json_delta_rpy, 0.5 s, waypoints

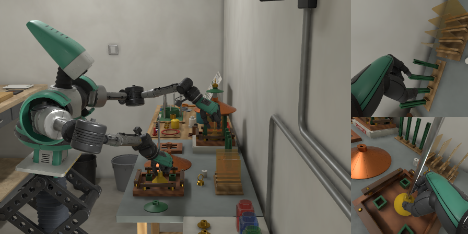R 433 -17 64, -17 38 -91, 90 43 1, 7, tips 15 32 124, 15 63 125, 7 45 63, -10 43 56, -22 42 51. L 659 195 203, 23 29 -93, -85 53 -4, 19, tips 15 -23 125, 15 -70 126, 6 -43 74, -10 -40 66, -21 -39 60. Base. Camera 573 -1692 700, -4 97 -23, 100 4 -1

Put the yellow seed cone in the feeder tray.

{"right": {"position": {"x": -0.7, "y": -0.1, "z": -7.4}, "rotation": {"roll": 0.0, "pitch": -0.1, "yaw": -0.1}, "grip": 0.11, "thumb": {"thumb_x": -0.2, "thumb_y": -3.0, "thumb_z": 0.1}, "index": {"index_x": -0.3, "index_y": 3.0, "index_z": 0.1}, "middle": {"middle_x": 0.0, "middle_y": 0.0, "middle_z": -0.1}, "ring": {"ring_x": -0.3, "ring_y": -0.5, "ring_z": 0.1}, "little": {"little_x": 0.7, "little_y": -0.9, "little_z": 0.8}}, "left": {"position": {"x": 47.2, "y": -30.0, "z": -1.9}, "rotation": {"roll": 0.0, "pitch": 2.1, "yaw": 20.4}, "grip": 0.19, "thumb": {"thumb_x": 0.1, "thumb_y": -0.1, "thumb_z": 0.0}, "index": {"index_x": -0.1, "index_y": 0.3, "index_z": 0.0}, "middle": {"middle_x": 0.0, "middle_y": 0.0, "middle_z": 0.1}, "ring": {"ring_x": -0.1, "ring_y": -0.7, "ring_z": -0.8}, "little": {"little_x": 0.2, "little_y": 0.0, "little_z": 0.0}}, "base": {"forward": 0.2, "left": 0.2, "turn_left": 0.0}}
